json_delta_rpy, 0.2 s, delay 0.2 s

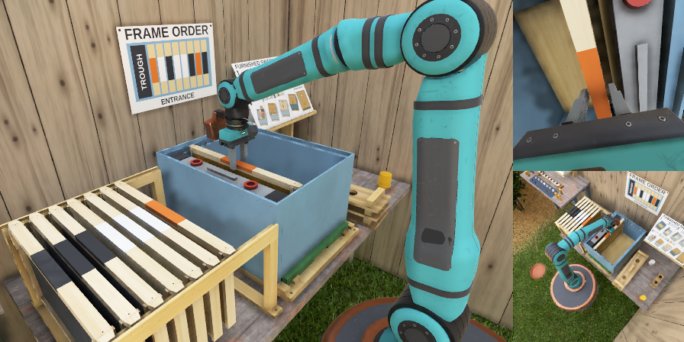R 667 -110 284, 0 0 -100, 14 99 0, 37. Base. Camera 95 644 716, 50 -75 -44, -83 -55 -1

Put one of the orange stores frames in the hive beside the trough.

{"arm": {"rotation": {"roll": -0.1, "pitch": -0.2, "yaw": 0.0}, "grip": 0.15}}
